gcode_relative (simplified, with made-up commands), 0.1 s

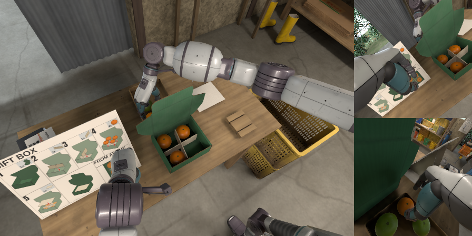R 771 61 113, -18 -3 -98, -17 99 0, 47, tips 21 12 153, 22 104 155, 9 54 93. L 554 295 241, 1 -1 -100, -93 36 -1, 14, tips 22 -41 153, 30 -75 154, 6 -75 155. Base. Camera 353 322 910, 34 -35 -87, -66 -75 5

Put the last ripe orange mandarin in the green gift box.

T1 G91 G1 X-0.4 Y-0.9 Z-6.3 A0.0 B0.0 C2.2 S47.4
T2 G91 G1 X0.0 Y0.0 Z0.0 A0.0 B0.0 C0.0 S14.0
